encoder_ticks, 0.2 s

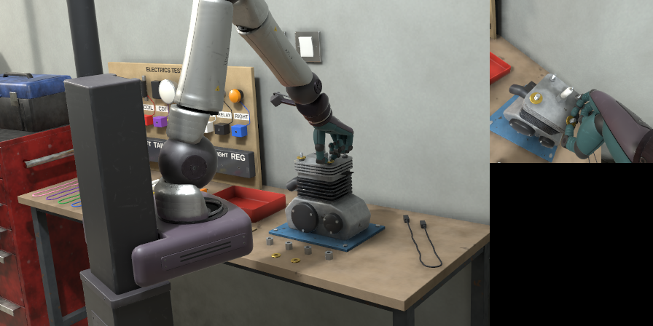R joints 16 16 28 121 -16 9 7, 494 103 995, -1 0 -100, 96 29 -1, 8, tips 18 30 107, 18 62 108, 7 44 71, -10 40 64, -21 39 57. Torso joints 695. Base. Camera -523 -1169 1451, 50 82 -26, 84 -54 -7
2225,2228,2366,3421,1867,2152,2129,8,18,30,107,18,62,108,7,44,71,-10,40,64,-21,39,57,695,0,0,2048

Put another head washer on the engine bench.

2223,2229,2364,3420,1866,2151,2130,5,17,31,106,19,58,107,7,44,68,-10,40,61,-20,39,56,695,0,0,2048
